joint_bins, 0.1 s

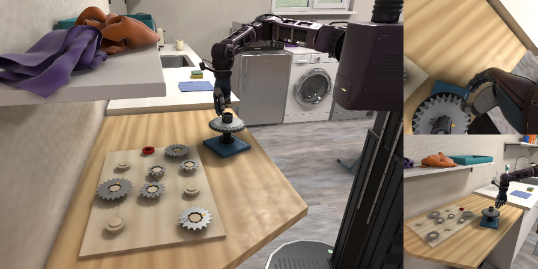R joints 100 44 -111 103 -79 70 -51, 468 -108 987, -20 68 -71, 20 -68 -70, 29, tips 13 19 104, 20 60 105, 6 60 105, -8 34 56, -18 32 50. Torso joints 705. Base. Camera 446 801 1335, 9 -89 -44, -99 -10 0

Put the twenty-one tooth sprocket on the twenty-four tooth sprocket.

130 127 125 128 130 126 128 91 128 128 128 128 128 128 128 128 128 128 128 128 128 128 128 128 128 128 128
